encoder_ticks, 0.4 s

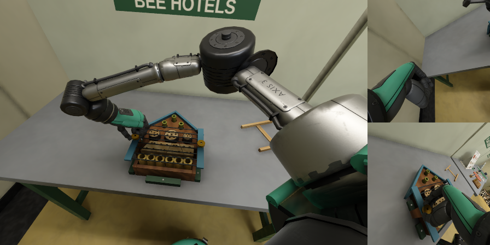R joints 103 12 -110 84 85 -107 156, 489 -70 113, 0 1 -100, 6 -100 -1, 18, tips 14 26 124, 24 58 126, 6 61 126, -10 43 56, -22 42 51. L joints 94 98 -70 129 87 -70 24, 409 336 272, 0 1 -100, -99 16 0, 0, tips 22 -44 80, 17 -48 125, 6 -43 74, -10 -41 66, -22 -39 60. Torso joints 271. Base. Head -28 39. Camera 117 -41 509, 62 -37 -69, -47 -88 5
3221,2180,802,2999,3014,836,3822,18,14,26,124,24,58,126,6,61,126,-10,43,56,-22,42,51,3118,3158,1250,3513,3039,1248,2320,0,22,-44,80,17,-48,125,6,-43,74,-10,-41,66,-22,-39,60,271,0,0,2048,1726,2494

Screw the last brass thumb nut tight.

3209,2123,788,2855,3151,798,3983,24,15,22,124,25,61,125,6,64,126,-10,43,56,-21,42,51,3117,3159,1249,3513,3040,1250,2319,0,22,-45,80,17,-48,125,6,-44,75,-10,-41,67,-22,-39,60,272,0,0,2048,1727,2493
